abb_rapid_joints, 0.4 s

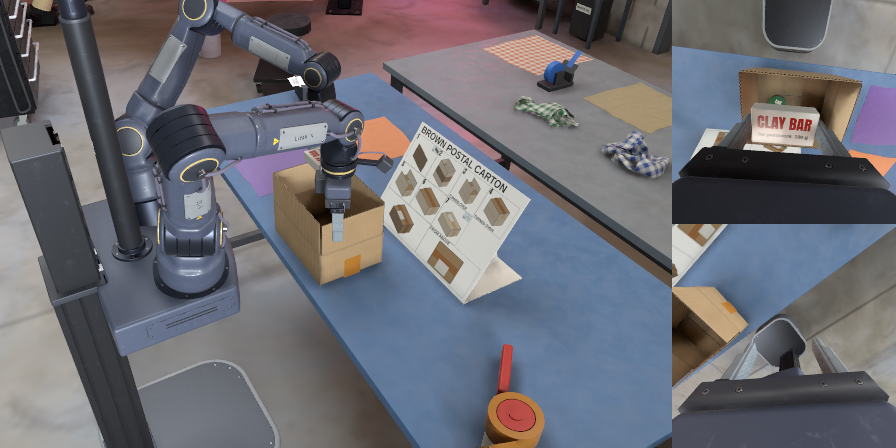R joints -67 -13 -64 113 -33 76 45, 329 -314 328, 0 0 -100, -53 -85 0, 80. L joints -24 43 25 83 -32 76 -122, 431 -57 304, 0 0 -100, 0 100 0, 85. Torso joints 589. Base. Camera -171 -1165 1083, 40 68 -61, 87 -50 1
T_ROB_R: MoveAbsJ [-67.2,-13.1,-64.2,113.4,-32.8,76.0,45.1], vmax, fine, tool0;
T_ROB_R: g_MoveTo 79.8;
T_ROB_L: MoveAbsJ [-23.7,42.8,25.4,82.7,-32.1,75.8,-121.7], vmax, fine, tool0;
T_ROB_L: g_MoveTo 84.6;
Set_torso [589.3];
Set_base [0.0,0.0,0.0];

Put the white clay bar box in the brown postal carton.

T_ROB_R: MoveAbsJ [-67.2,-13.1,-64.1,113.4,-32.8,76.0,45.1], vmax, fine, tool0;
T_ROB_L: MoveAbsJ [-24.0,49.9,22.9,87.2,-36.1,65.2,-117.9], vmax, fine, tool0;
T_ROB_L: g_MoveTo 81.7;
Set_base [0.0,-0.1,0.0];
